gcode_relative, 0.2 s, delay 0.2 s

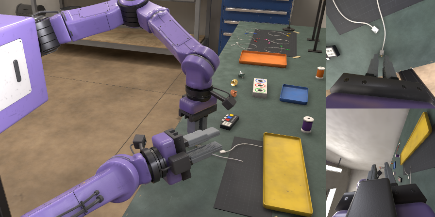R 635 27 991, 71 69 13, 24 -6 -97, 23. L 562 202 878, 0 0 -100, -50 -87 0, 17. Camera 731 -574 1381, -29 84 -47, 95 32 0

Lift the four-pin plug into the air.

T2 G91 G1 X0.1 Y-0.5 Z-3.0
